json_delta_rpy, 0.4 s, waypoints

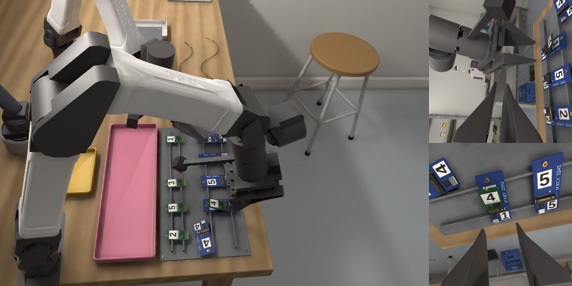R 433 -242 842, 25 -4 -97, 14 99 0, 41. L 380 -133 914, 63 -77 -10, -6 8 -100, 12. Camera 271 -613 1466, 18 63 -76, 98 -18 8

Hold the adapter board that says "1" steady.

{"right": {"position": {"x": 1.0, "y": 1.9, "z": -14.0}, "rotation": {"roll": 0.0, "pitch": 0.3, "yaw": 0.1}}}
